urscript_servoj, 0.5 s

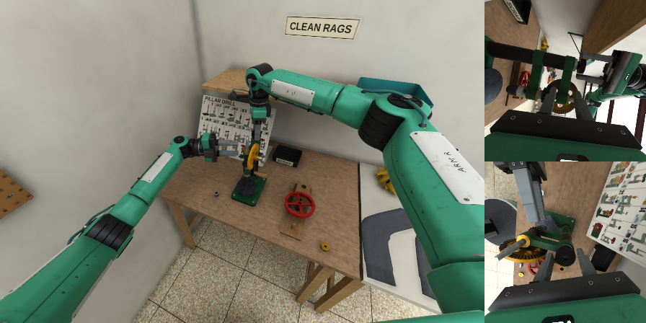R joints 95 18 -93 61 -85 91 -44, 745 -114 284, -1 0 -100, 100 -6 -1, 47. L joints 52 12 -40 57 126 -73 6, 708 -28 244, -13 -99 1, 1 1 100, 36. Torso joints 675. Head -5 42. Camera 141 -7 692, 74 -6 -67, -9 -100 0
servoj([1.6598, 0.3076, -1.6269, 1.0591, -1.4808, 1.5865, -0.7619]) # right
rq_move(147) # right
servoj([0.9018, 0.2125, -0.7016, 0.9984, 2.2037, -1.2674, 0.1088]) # left
rq_move(173) # left
set_torso([0.675])
set_head([-0.0851, 0.7345])

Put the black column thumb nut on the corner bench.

servoj([1.6821, 0.3110, -1.6692, 1.0645, -1.4420, 1.5596, 0.3438]) # right
servoj([0.9028, 0.2132, -0.7016, 1.0005, 2.2037, -1.2665, 0.1113]) # left
set_torso([0.674])
